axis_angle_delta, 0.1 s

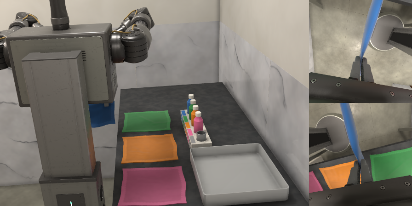R 348 -86 184, 1 0 -100, 100 3 1, 5. L 341 88 185, 0 0 -100, -100 -4 0, 5. Base. Camera -1317 -365 855, 93 3 -38, 1 -100 -5

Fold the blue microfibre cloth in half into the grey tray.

right position: 0.1 0.0 -0.1; rotation: 0.43 0.76 0.49 0.1; gripper: 0.6
left position: 0.1 0.0 0.0; rotation: 0.56 0.75 0.36 0.1; gripper: 0.6
base: 0.3 0.0 -3.2
